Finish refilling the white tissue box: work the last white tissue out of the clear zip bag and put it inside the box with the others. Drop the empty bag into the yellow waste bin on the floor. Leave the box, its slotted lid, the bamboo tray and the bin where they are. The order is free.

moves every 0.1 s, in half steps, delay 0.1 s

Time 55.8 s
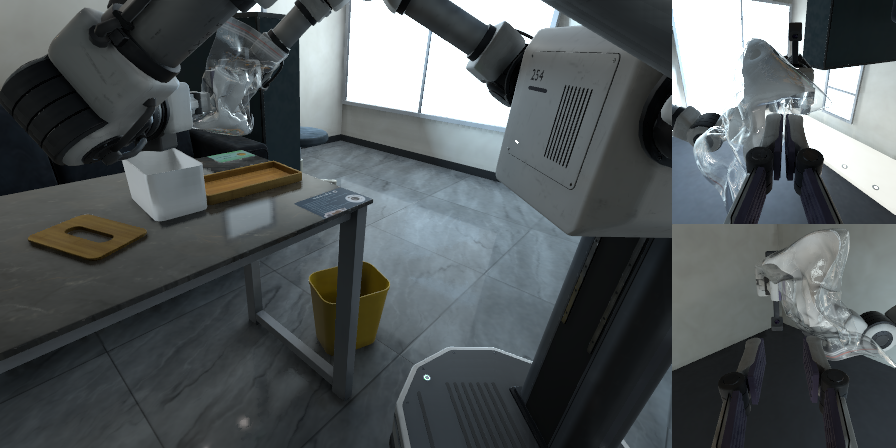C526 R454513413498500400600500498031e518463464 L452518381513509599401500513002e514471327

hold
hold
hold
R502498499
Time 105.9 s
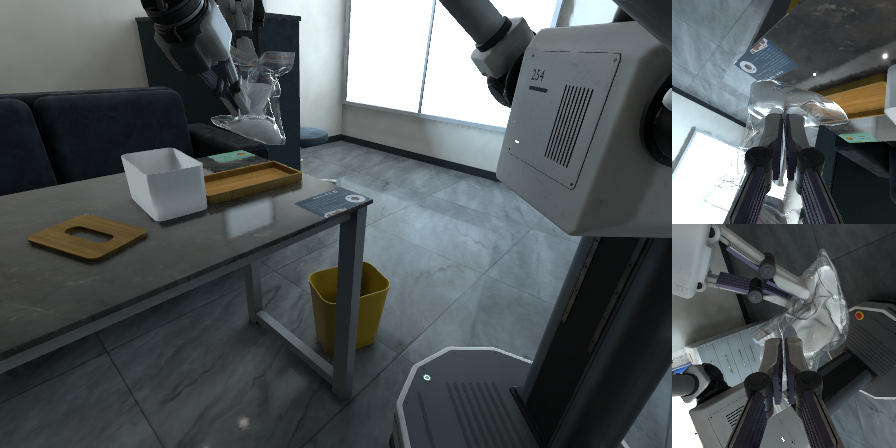C526 R465504405529564429475577559002e526449446 L464519389527578556404525511003e526455349

L501508492
L501508492
L501510492
L501510492
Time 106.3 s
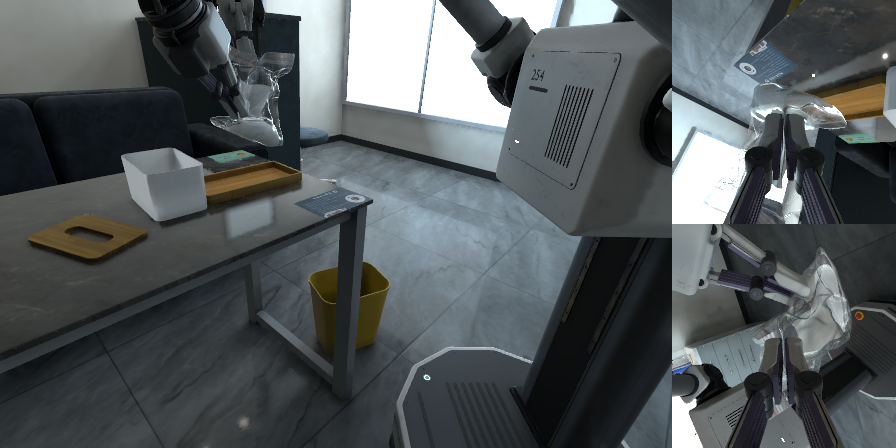C526 R465504405529564429475577559002e526449446 L464520388527578556404525511003e525456348

hold
hold
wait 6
L502506493
L502508493
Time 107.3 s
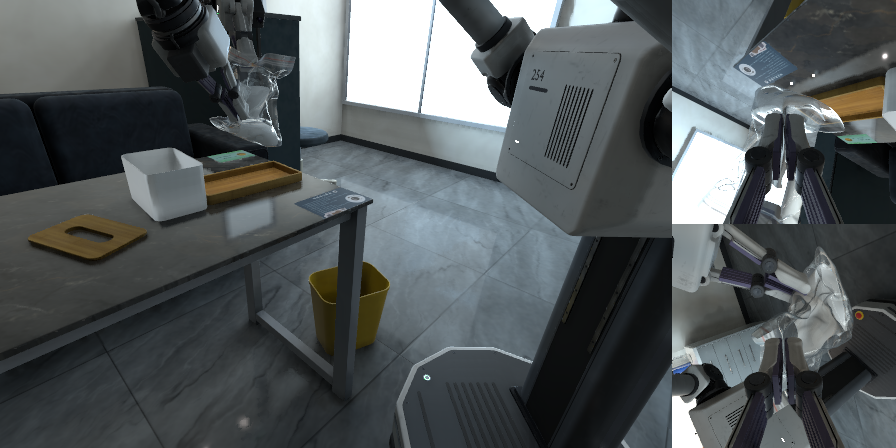C526 R465504405530564429475577559002e526449446 L464521388527578556404525511003e525456348

L501510492
L501510492
L503510490
L504510492
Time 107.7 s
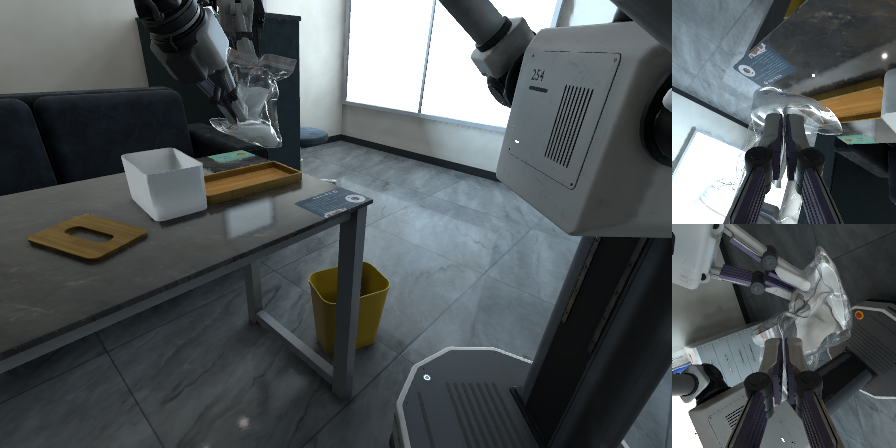C526 R465505405530564429475577559002e526449446 L463521387527578556404525511003e525456347

hold
hold
L502504496
hold
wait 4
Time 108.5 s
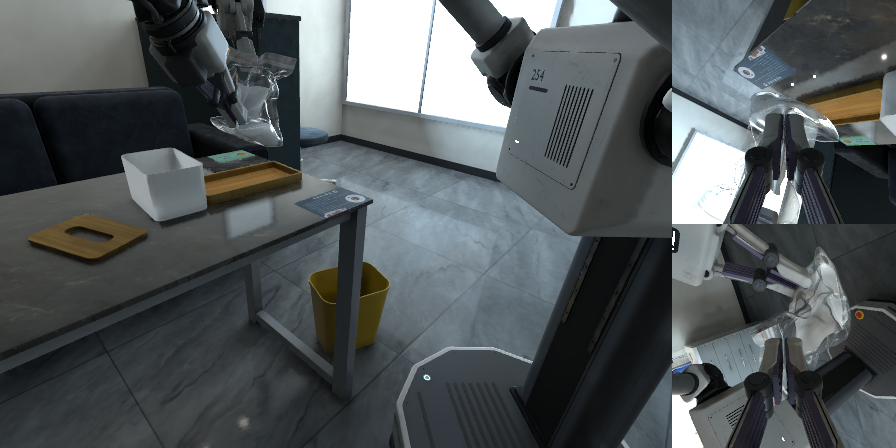C526 R465504405530564429475577559002e526449446 L463522387527578556404525511003e525456347

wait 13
L506498501
L506494505498500501519
hold
hold
hold
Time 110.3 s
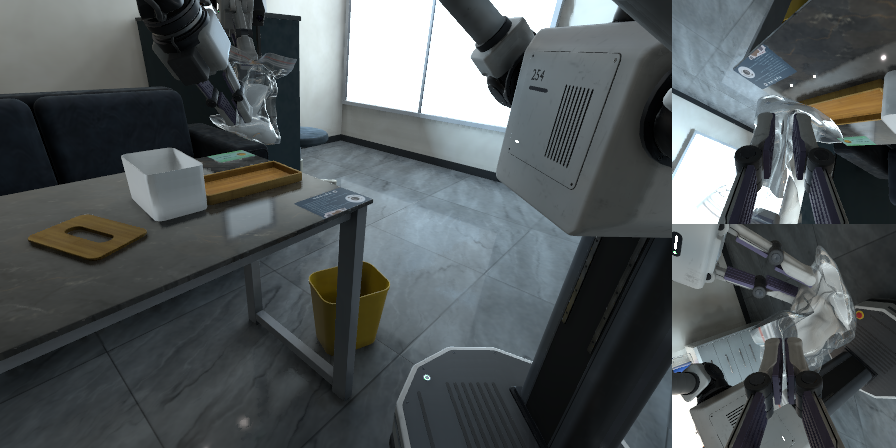C526 R465504406530564429475577559002e526449446 L464521387527579556404525511022e525456348

L502496499500500500507
L498488494
L497480490502500499503
L498474497508502501500
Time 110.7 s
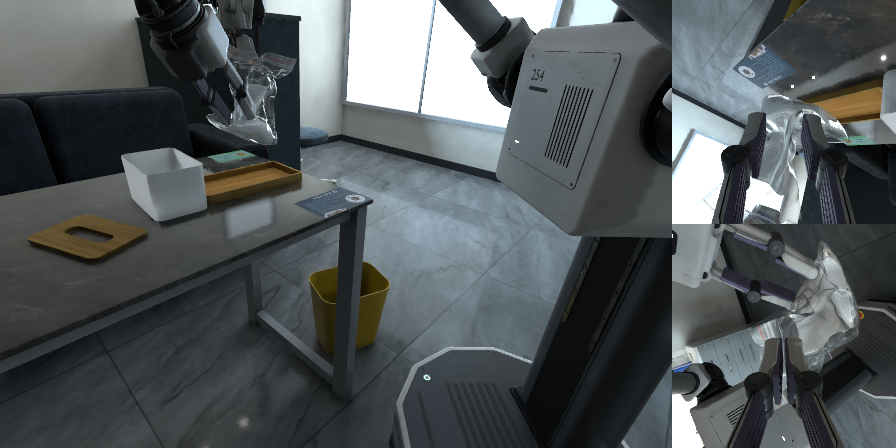C526 R465504406530564429475577559002e526449447 L463520386527578556404525511032e525456347

L500472507518504504500
L502470519525506504500
L501470522530506503504
L501468524532506503500
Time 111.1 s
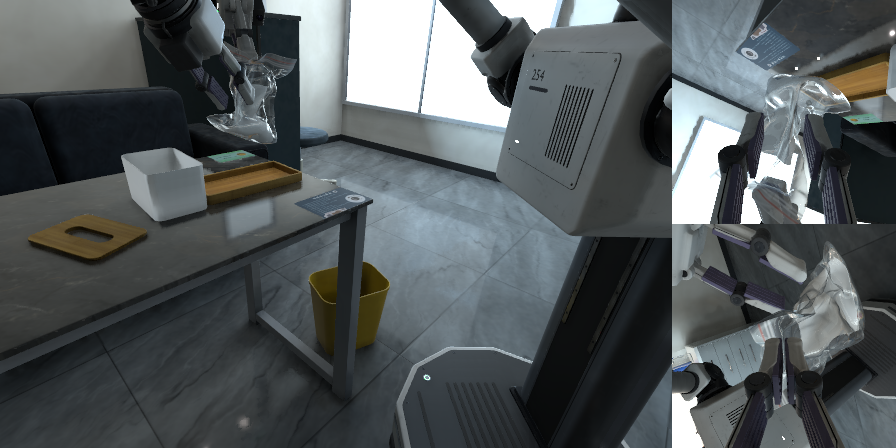C526 R465504406530564429475577559002e526449447 L463515389527571564404522517035e525455345

L501470522531506504500
L504480515520504503500
L504492505508502501500
hold
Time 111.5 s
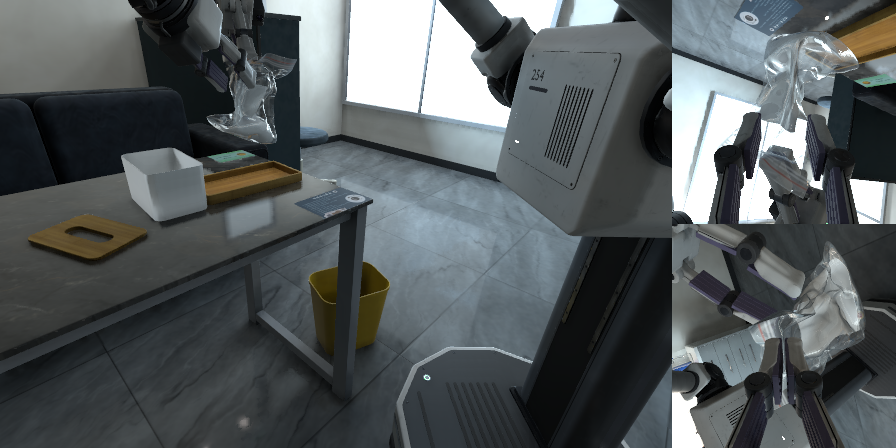C526 R465504406530564429475577559002e526449447 L463510392528561574404516523036e524456344

hold
hold
hold
L503506498502488509491
L502516493500478517484
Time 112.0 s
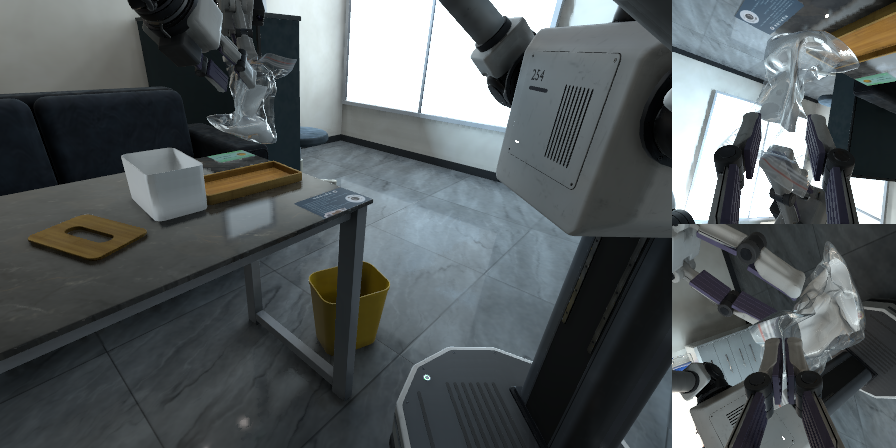C526 R465504406530564429475577559002e526449447 L462511392526560576403514521034e525455344

L504518492500476520500
L504516495500480517500
L502514503500488510500
L502514509
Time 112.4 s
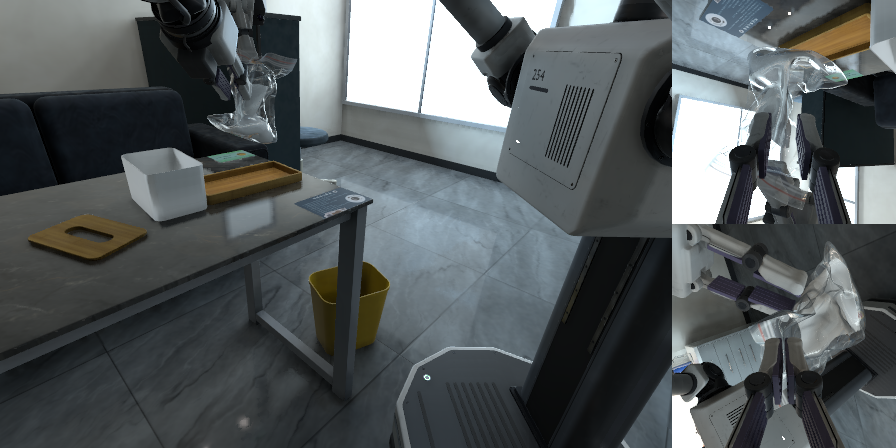C526 R466503406530564429475577559002e526449447 L463514392508562578400503508020e530448345

L502512513
L502510513
L504504509
hold
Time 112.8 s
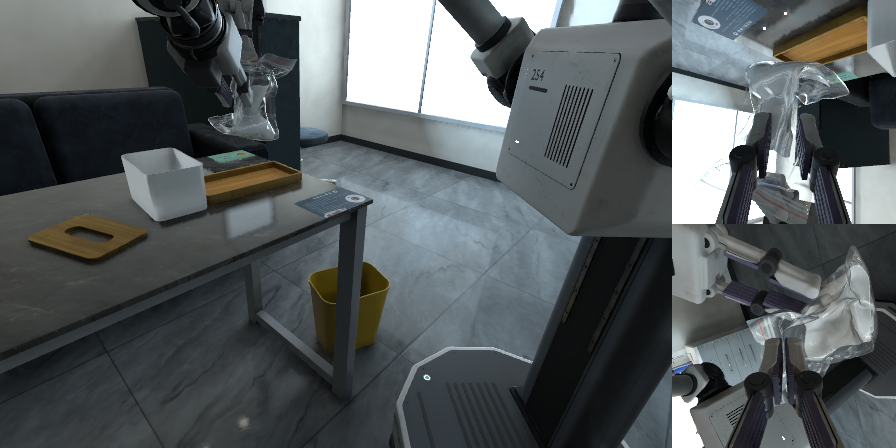C526 R465504406530564429475577559002e526449447 L463517394508562578400503508020e530449347

hold
hold
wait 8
L500502497513502500500
L496506495526504501500
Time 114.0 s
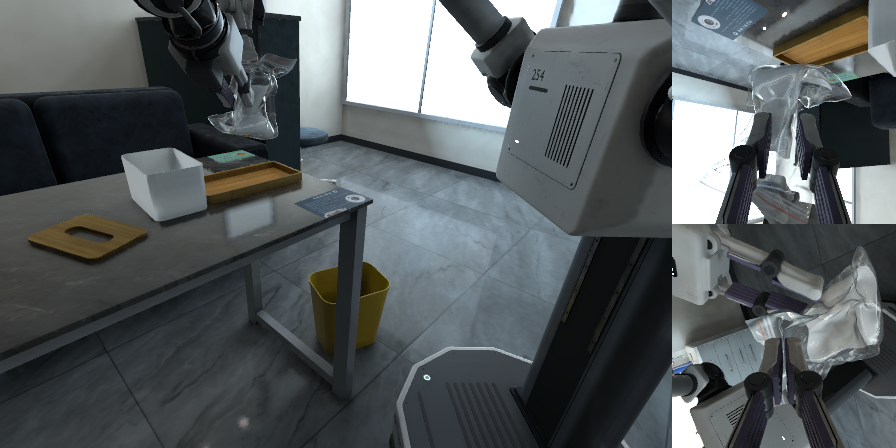C526 R465504406530564429475577559002e526449447 L463517394508561578400503508020e530449346

L494510492533504500500
L494510492534506499500
L498508497532506499500
L498506501526504501500
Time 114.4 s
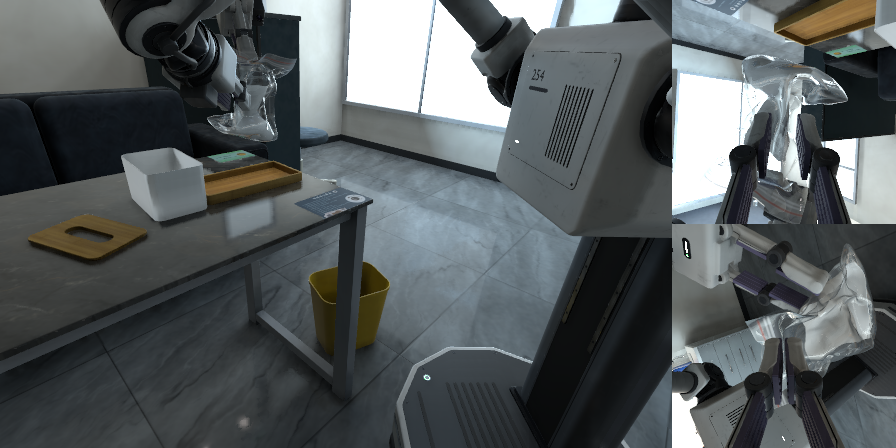C526 R465504406530564429475577559002e526449447 L461519393511546588401501511020e525454342

L502506506516502501500
L504504512507500500497
L505504514
L505504514
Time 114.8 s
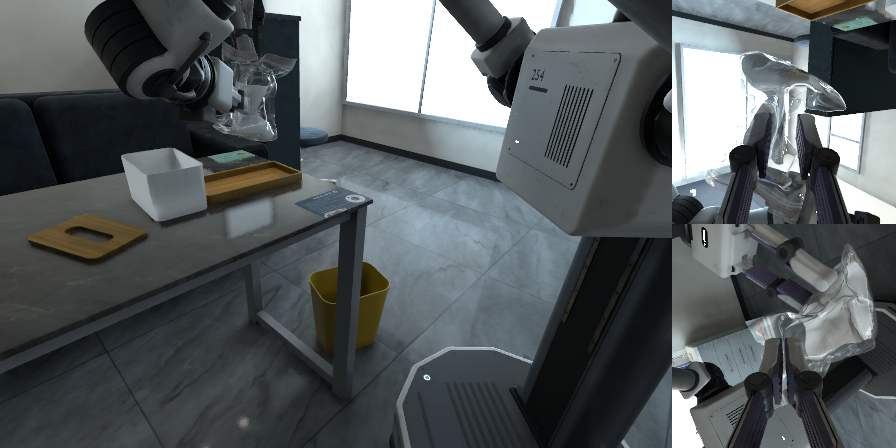C526 R465504406530564429475577559002e527449447 L461520395512534593401500513017e522459341

L504502509
hold
hold
hold
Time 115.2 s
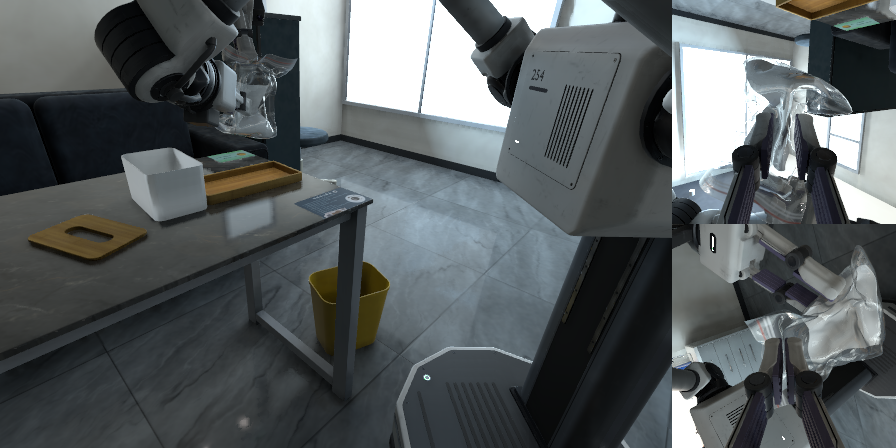C526 R465504406530564429475577559002e526449447 L461521396512534593401500513017e522459342

hold
hold
L501498502498500501495
L501496504500500500483
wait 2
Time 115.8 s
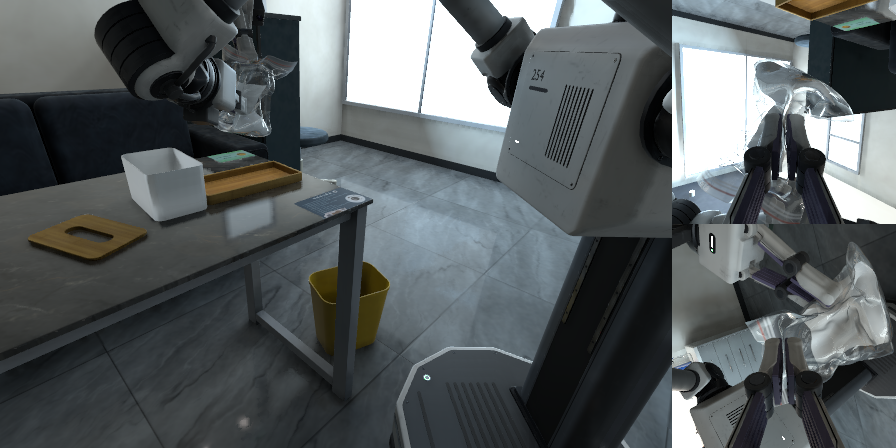C526 R465504406530564429475577559002e526449447 L461520397512534593401500513002e522459342

hold
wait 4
L506498495493494490500
L508498491486490475500
L511496492482486469500
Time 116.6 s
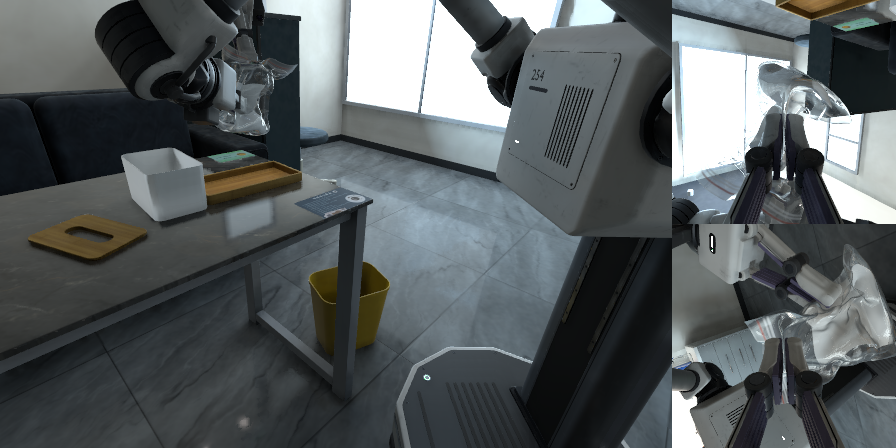C526 R465504406530564429475577559002e526449447 L462520397512536592401505511002e523457342

L510496493482486469500
L510496493482484469500
L511496492483484468500
L511496492483484468500
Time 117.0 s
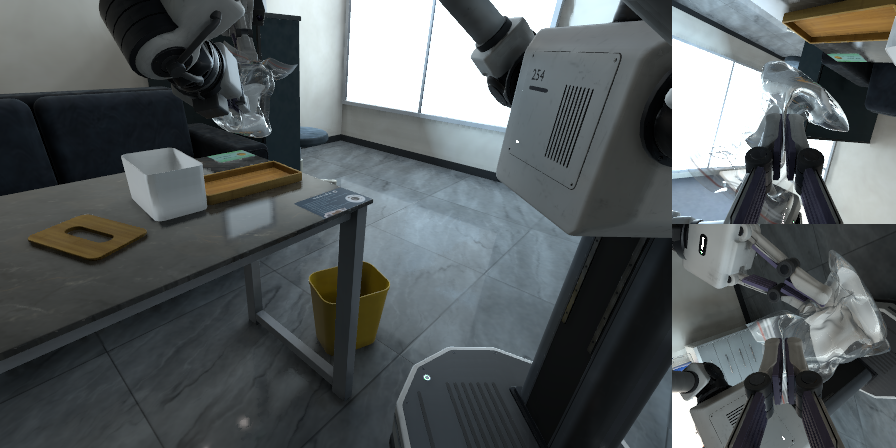C526 R465504406530564429475577559002e526449447 L463520395512544589403525500002e525455343

L511496492482484469500
L510496493482482469500
L510494493483482470500
L510494493483482470500
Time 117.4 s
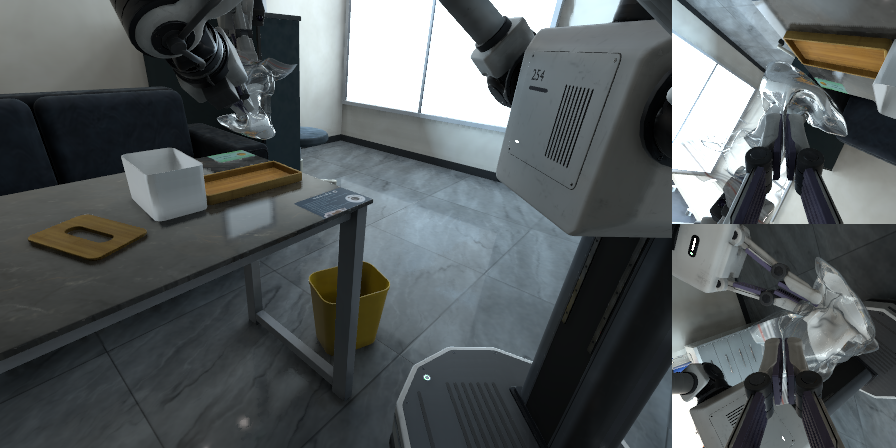C526 R465504406530564429475577559002e526449446 L465519394512553584413547483002e528451344

L511494492481482472500
L510494493480480470500
L511494494480480470500
L511494494481480472500
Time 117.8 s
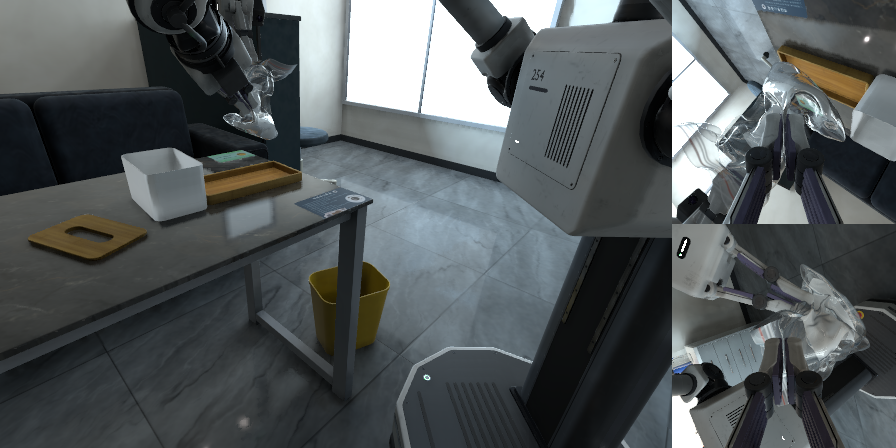C526 R465504405530564429475577559002e526449446 L466518392513559580425559468002e530449345

L510494493481480472500
L510492493481478472500
L508494494482480473500
L508496497490486483500
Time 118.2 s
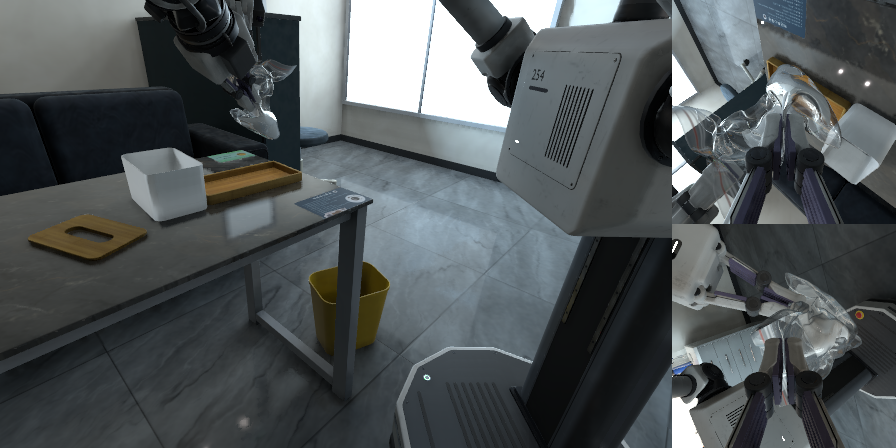C526 R465504405530564429475577559002e526449446 L468517391514567573446567449002e532447347

L503500498494494492500
hold
hold
hold
